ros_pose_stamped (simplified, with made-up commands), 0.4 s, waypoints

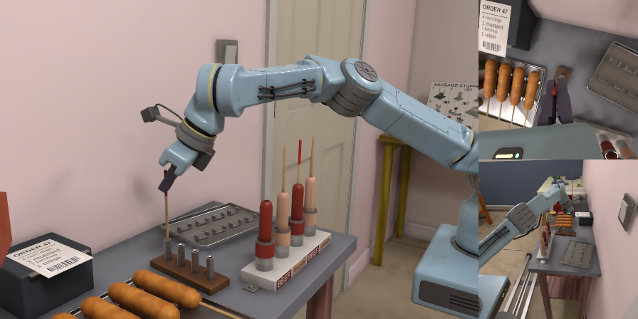R 543 566 160, 47 21 -86, 42 -91 0, 3. Base. Camera 36 1100 386, 54 -81 -24, -83 -56 1
pose: {position: {x: 0.5427, y: 0.5661, z: 0.1598}, orientation: {x: -0.941, y: -0.209, z: -0.261, w: 0.056}}
gripper: {position: 0.0033}
base: {forward: 0.0000, left: 0.0000, turn_left: 0.000}

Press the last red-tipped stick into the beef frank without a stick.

pose: {position: {x: 0.5340, y: 0.5631, z: 0.2302}, orientation: {x: -0.941, y: -0.209, z: -0.261, w: 0.057}}
gripper: {position: 0.0000}
base: {forward: 0.0000, left: 0.0001, turn_left: 0.000}
